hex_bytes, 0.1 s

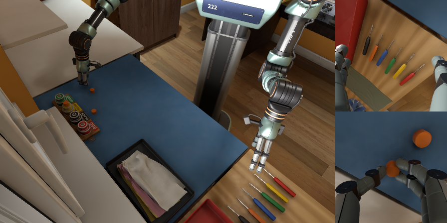R -374 807 849, -13 99 1, -4 0 -100, 12, tips 0 -15 145, 12 15 146, -12 13 146. L 338 672 376, -15 91 -38, 33 40 85, 126, tips 0 75 145, 12 -74 147, -12 -74 147. Base. Camera 837, 4 77 63, 100 -5 0

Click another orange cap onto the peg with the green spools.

7D486E7FF80B800838FED800800800800800800800800800800800800800800800000800800800800800800800800800800800800
